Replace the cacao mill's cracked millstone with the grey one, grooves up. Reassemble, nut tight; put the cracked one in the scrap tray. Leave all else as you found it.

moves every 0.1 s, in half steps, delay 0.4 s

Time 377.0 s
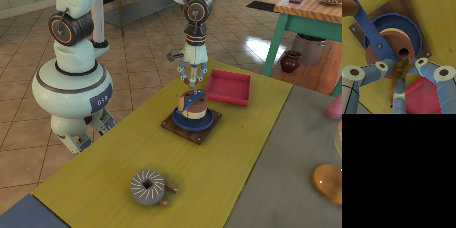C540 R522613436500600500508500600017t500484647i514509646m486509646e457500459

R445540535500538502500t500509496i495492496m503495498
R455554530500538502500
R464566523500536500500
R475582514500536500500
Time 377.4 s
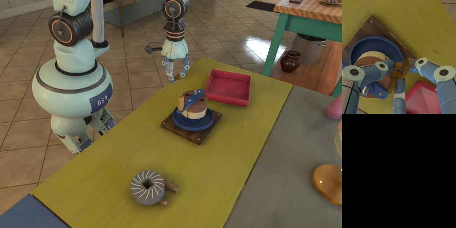C540 R506615446501600500535500594017t500484647i514509646m486509646e446494464

R483594511500538500500
R494596505500534500500
R498592502500530500500
R498574500500524500500
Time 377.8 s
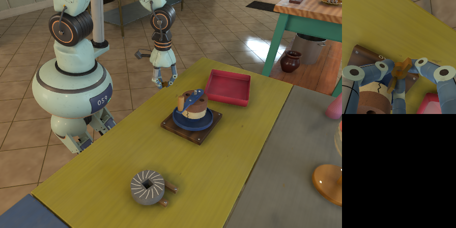C540 R497629452500600500560500580017t500484647i514509646m486508646e447494465

R500548500500516500500
R500532500
R500522500t500507497i496494498m502496499
Rt500502499i499498499m501499500
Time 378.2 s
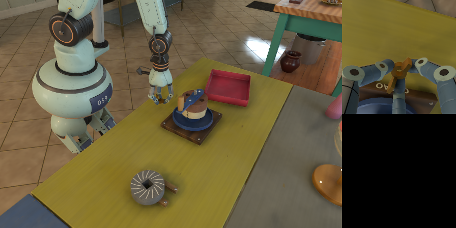C540 R495649453500600500578500563017t500484647i514509646m486508646e464504461

Rt500499500i501500500m499500500
Rt500496501i503501500m497501500
Rt500494501i504502500m495502500
Rt500488500i509504500m490505500
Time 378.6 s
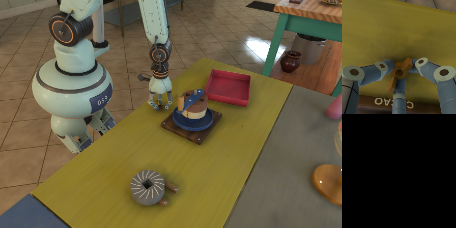C540 R495655453500600500581500559017t500484647i514509646m486509646e471509459

Rt500487500i510504500m489505500
Rt500488500i507503500m492504500
Rt500493500m495502501
Rt500499500i500500501m499500501
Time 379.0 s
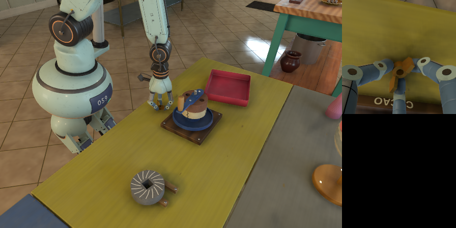C540 R495655453500600500581500559024t500482647i518511646m483511646e471509459

Rt500504499i497498499m502499499
Rt500509498i492495497m507496498
hold
Rt500505499m506497498
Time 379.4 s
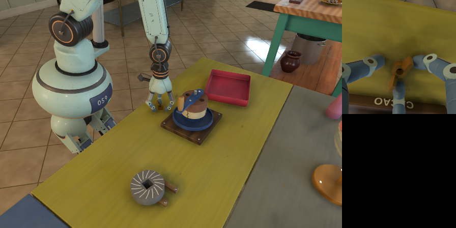C540 R495656453500600500581500559043t500469646i525514646m475514646e471509459

R500496500t500505499i495497499m506497498
R500488500t500496502i505503503m496503503
R500474500m494503503
R500448500t500495502
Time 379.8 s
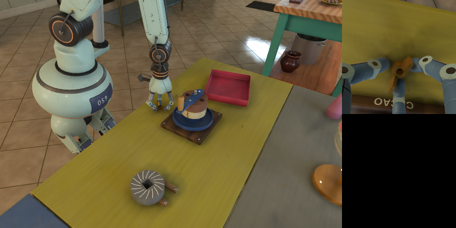C540 R495656453500600500581500559028t500477645i518510644m481511644e471510458

R500424500t500493501i507504501m493504501
R500406500t500483500i516509500m484509500
R502400498t500472500i525514500m475514500
R513398493500502500500t500466500i531518500m469518500
